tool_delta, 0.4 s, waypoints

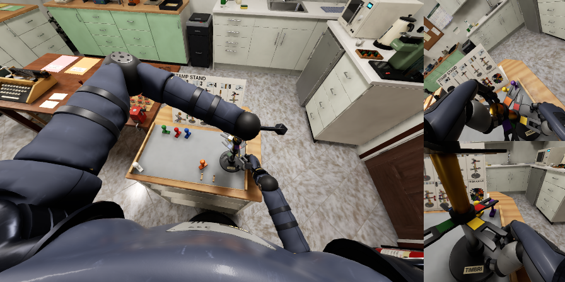R 147 688 309, -54 78 30, 47 -1 88, 19, tips 17 24 124, 16 72 125, 6 44 72, -10 41 65, -21 40 59. L 108 474 326, 0 100 0, -8 0 -100, 21, tips 16 -28 124, 23 -64 125, 6 -65 125, -10 -40 60, -21 -40 55. Base. Head 8 57. Camera 717, 0 84 54, 100 0 0

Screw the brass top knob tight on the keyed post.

R496498505501499501505t498496500i499502500m500500500r500500499l500500500 L499498501499500592485t498488497i500504499m500504499r500499497l500499497 B500500500
